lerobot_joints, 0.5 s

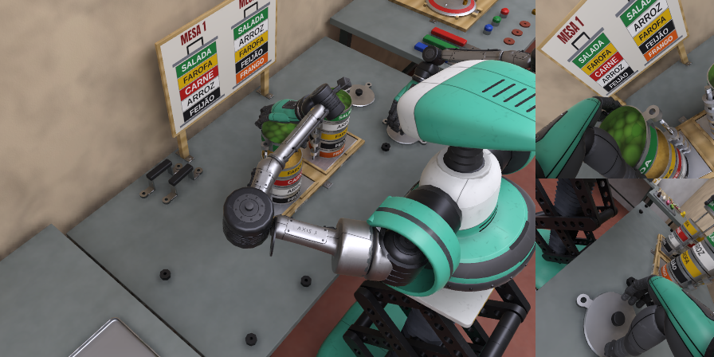R joints 74 98 -87 101 129 -70 -101, 340 -419 39, 0 0 -100, 0 100 0, 69, tips 16 1 125, 21 84 125, 4 84 125, -13 86 122, -28 92 108. L joints 107 34 -83 119 58 -92 83, 486 22 247, 10 -1 -99, -99 0 -10, 96, tips 15 11 123, 21 -110 121, 4 -109 124, -13 -107 122, -28 -107 100. Torso joints 215. Base. Camera -93 790 1201, 41 -50 -76, -77 -64 0
{"right_j1.pos": 74.1, "right_j2.pos": 97.5, "right_j3.pos": -86.7, "right_j4.pos": 100.9, "right_j5.pos": 128.9, "right_j6.pos": -70.5, "right_j7.pos": -100.7, "right_grip.pos": 71, "right_thumb_x.pos": 15.6, "right_thumb_y.pos": 0.7, "right_thumb_z.pos": 125.3, "right_index_x.pos": 21.2, "right_index_y.pos": 84.3, "right_index_z.pos": 125.4, "right_middle_x.pos": 3.7, "right_middle_y.pos": 84.3, "right_middle_z.pos": 125.2, "right_ring_x.pos": -12.6, "right_ring_y.pos": 86.5, "right_ring_z.pos": 121.5, "right_little_x.pos": -27.5, "right_little_y.pos": 91.6, "right_little_z.pos": 108.3, "left_j1.pos": 106.7, "left_j2.pos": 34.3, "left_j3.pos": -83.3, "left_j4.pos": 119.5, "left_j5.pos": 58.3, "left_j6.pos": -91.5, "left_j7.pos": 83.0, "left_grip.pos": 100, "left_thumb_x.pos": 15.1, "left_thumb_y.pos": 11.3, "left_thumb_z.pos": 122.5, "left_index_x.pos": 21.5, "left_index_y.pos": -110.4, "left_index_z.pos": 120.9, "left_middle_x.pos": 4.2, "left_middle_y.pos": -109.4, "left_middle_z.pos": 123.7, "left_ring_x.pos": -12.9, "left_ring_y.pos": -106.7, "left_ring_z.pos": 121.9, "left_little_x.pos": -27.8, "left_little_y.pos": -106.5, "left_little_z.pos": 100.3, "t1.pos": 215.0, "forward.pos": 0.0, "left.pos": 0.0, "turn_left.pos": 0.0}

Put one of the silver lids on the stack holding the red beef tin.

{"right_j1.pos": 73.0, "right_j2.pos": 96.2, "right_j3.pos": -88.0, "right_j4.pos": 99.6, "right_j5.pos": 129.1, "right_j6.pos": -68.7, "right_j7.pos": -102.2, "right_grip.pos": 55, "right_thumb_x.pos": 14.8, "right_thumb_y.pos": 12.0, "right_thumb_z.pos": 124.5, "right_index_x.pos": 21.2, "right_index_y.pos": 79.5, "right_index_z.pos": 125.4, "right_middle_x.pos": 3.8, "right_middle_y.pos": 80.8, "right_middle_z.pos": 125.2, "right_ring_x.pos": -12.7, "right_ring_y.pos": 83.4, "right_ring_z.pos": 121.6, "right_little_x.pos": -27.6, "right_little_y.pos": 84.8, "right_little_z.pos": 109.5, "left_j1.pos": 105.8, "left_j2.pos": 34.3, "left_j3.pos": -85.1, "left_j4.pos": 119.9, "left_j5.pos": 56.7, "left_j6.pos": -90.4, "left_j7.pos": 84.1, "left_grip.pos": 94, "left_thumb_x.pos": 13.9, "left_thumb_y.pos": -0.8, "left_thumb_z.pos": 124.6, "left_index_x.pos": 21.2, "left_index_y.pos": -105.0, "left_index_z.pos": 122.6, "left_middle_x.pos": 5.0, "left_middle_y.pos": -102.2, "left_middle_z.pos": 124.9, "left_ring_x.pos": -12.0, "left_ring_y.pos": -102.0, "left_ring_z.pos": 123.2, "left_little_x.pos": -27.7, "left_little_y.pos": -106.6, "left_little_z.pos": 100.2, "t1.pos": 217.2, "forward.pos": 0.0, "left.pos": -0.1, "turn_left.pos": 0.0}
